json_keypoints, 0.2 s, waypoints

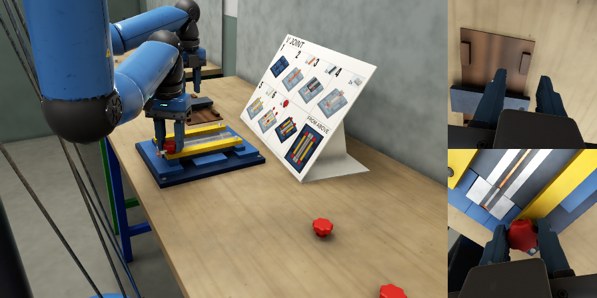R 295 -21 924, 0 0 -100, 67 -74 0, 34. L 491 215 961, 0 0 -100, -99 17 0, 37. Base. Camera -58 -713 1303, 53 72 -45, 81 -59 1
{"right": {"points": [294.5, -20.4, 1043.7, 276.6, -0.3, 923.6, 312.8, -40.7, 923.7]}, "left": {"points": [491.2, 215.3, 1081.3, 463.3, 220.0, 961.3, 519.1, 210.4, 961.3]}, "base": [0.0, 0.0, 0.000]}

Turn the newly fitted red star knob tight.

{"right": {"points": [294.7, -20.3, 1043.5, 289.2, 0.9, 923.5, 300.5, -41.8, 923.6]}, "left": {"points": [491.2, 215.2, 1081.2, 463.4, 220.0, 961.2, 519.2, 210.4, 961.2]}, "base": [-0.1, 0.1, 0.000]}
